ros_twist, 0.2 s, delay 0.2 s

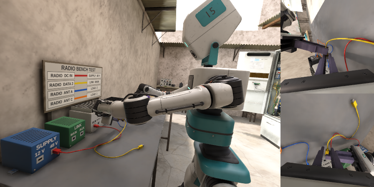R 537 -68 89, 41 45 -79, 2 87 50, 27. L 567 -58 90, 0 -87 -50, 0 50 -87, 12. Base. Camera 230 774 397, 22 -96 -14, -97 -24 8

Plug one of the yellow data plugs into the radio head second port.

right_twist: {linear: {x: 0.000, y: 0.000, z: -0.004}, angular: {x: 0.01, y: -0.05, z: 0.00}}
right_gripper: {position: 0.000}
left_twist: {linear: {x: 0.000, y: 0.000, z: 0.000}, angular: {x: 0.00, y: 0.00, z: 0.00}}
left_gripper: {position: 0.000}
cmd_vel: {linear: {x: 0.000, y: 0.000}, angular: {z: 0.00}}
